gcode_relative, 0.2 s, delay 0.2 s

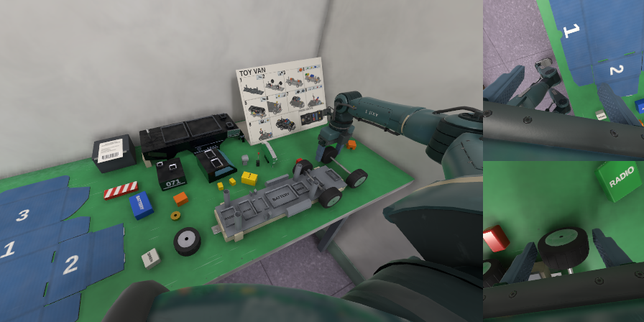R 471 -567 36, -1 -1 -100, 0 -100 1, 83. L 299 377 198, -1 1 -100, 87 -49 -1, 110. Base. Head -25 43. Camera 105 -35 517, 67 -31 -68, -42 -91 0

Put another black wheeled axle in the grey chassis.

T1 G91 G1 X0.0 Y0.0 Z0.0 A0.0 B0.0 C0.0 S50.5
